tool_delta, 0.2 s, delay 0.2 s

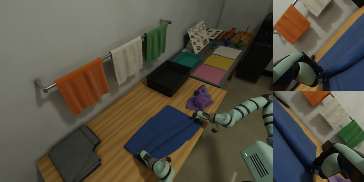R 339 835 578, -34 89 31, -65 -46 60, 0, tips 13 29 104, 18 41 105, 4 41 107. L -45 836 330, -34 89 30, 66 46 -60, 0, tips 13 -28 105, 18 -42 105, 3 -41 106. Base. Camera 1644, -6 68 73, 100 9 0

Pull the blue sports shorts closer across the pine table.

R500495503500501499500t504531485i496478488m500488492 L500503503501500500499t504467484i497522488m502511493
